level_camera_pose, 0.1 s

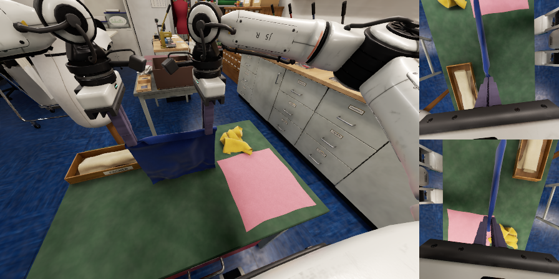R -6 280 349, 0 100 0, -29 0 96, 11. L -220 270 284, 0 100 0, 29 0 -96, 2. Base. Head -17 43. Camera 1298, 0 68 73, 100 0 0
R498570337500600500471500596011 L445568321500600500529500404002 B500500500 E500500

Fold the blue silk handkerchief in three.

R500573332500600500471500596005 L447571316500600500529500404000
